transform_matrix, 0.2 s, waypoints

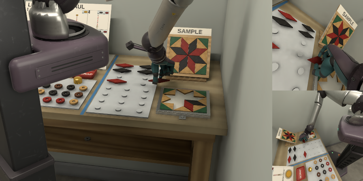R 525 113 27, 0 0 -100, 91 42 0, 17, tips 17 24 106, 17 68 108, 6 44 68, -10 41 60, -21 40 55. Base. Camera -315 -735 608, 57 68 -46, 76 -65 0
matrix: -0.416 0.909 0.002 0.525 0.909 0.416 0.000 0.113 -0.001 0.002 -1.000 0.027; gripper: 0.017; thumb: 0.017 0.024 0.106; index: 0.017 0.068 0.108; middle: 0.006 0.044 0.068; ring: -0.010 0.041 0.060; little: -0.021 0.040 0.055
base: 0.000 0.000 0.000

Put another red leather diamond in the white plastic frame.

matrix: -0.501 0.865 0.002 0.529 0.865 0.501 0.000 0.045 -0.001 0.002 -1.000 0.027; gripper: 0.014; thumb: 0.017 0.025 0.105; index: 0.018 0.066 0.106; little: -0.021 0.040 0.056
